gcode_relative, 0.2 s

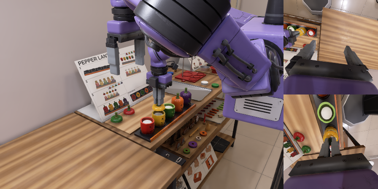R 411 10 925, 0 0 -100, -99 14 0, 10. L 383 259 1153, 0 0 -100, 13 99 0, 94. Base. Camera 31 760 1341, 48 -77 -42, -86 -52 -2

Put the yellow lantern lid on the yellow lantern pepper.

T1 G91 G1 X-0.2 Y1.0 Z-10.9 A0.0 B0.0 C0.0 S8.4
